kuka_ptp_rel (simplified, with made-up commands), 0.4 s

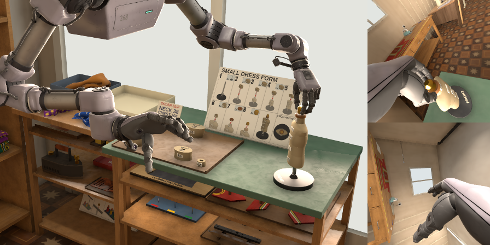R joints -40 14 138 97 17 -132, 381 -297 401, 80 -51 -32, 58 49 65, 96, tips 15 -12 123, 26 105 124, 5 106 125, -16 106 122, -40 102 103. L joints 1 47 96 70 -67 -40, 458 452 290, -1 1 -100, -75 66 2, 32, tips 15 -23 124, 23 -70 125, 5 -70 125, -11 -40 65, -27 -38 59. Torso joints 711. Base. Camera 937 -1163 896, -47 80 -38, 86 52 2

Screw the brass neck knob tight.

L: PTP_REL {A1 -5.58, A2 -12.30, A3 9.40, A4 -46.30, A5 -0.67, A6 57.53}
